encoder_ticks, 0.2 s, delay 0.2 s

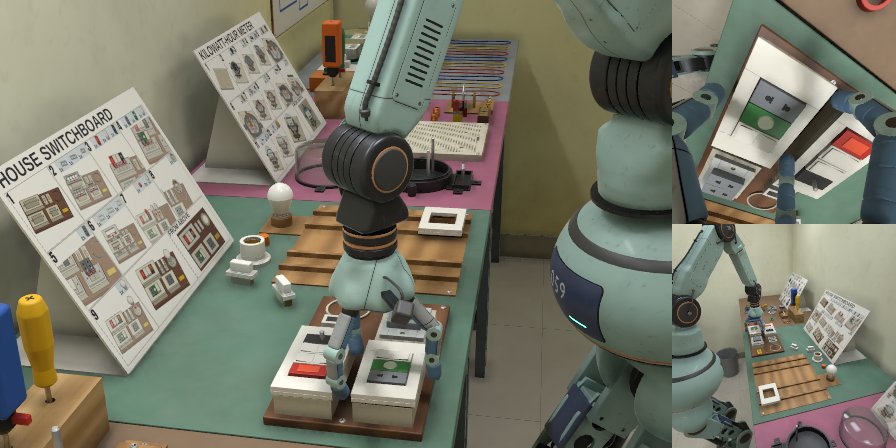R joints -20 31 116 -5 27 48, 391 152 52, -2 0 -100, 92 -40 -1, 100, tips 0 -68 146, 49 30 146, -41 28 146. Torso joints 285. Base. Camera 613 1020 611, -19 -90 -39, -98 22 -3
1819,2405,3370,1989,2350,2594,100,0,-68,146,49,30,146,-41,28,146,285,0,0,2048

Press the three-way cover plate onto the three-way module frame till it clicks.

1818,2384,3371,1993,2371,2590,106,0,-68,146,48,30,146,-50,29,146,285,0,0,2048
